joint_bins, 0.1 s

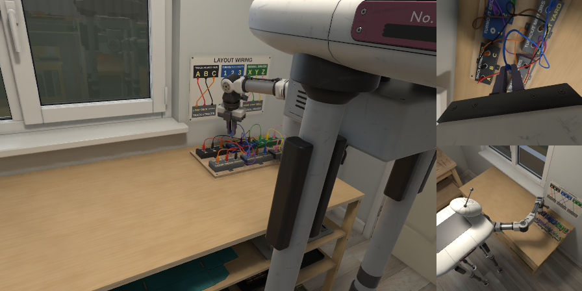R joints 53 97 -98 75 87 -82 82, 853 -209 148, 11 -17 -98, -86 -51 0, 11. Torso joints 682. Base. Camera -133 454 616, 78 -47 -41, -49 -87 7

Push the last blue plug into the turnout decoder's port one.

121 128 121 120 115 134 132 1 127 128 128 128
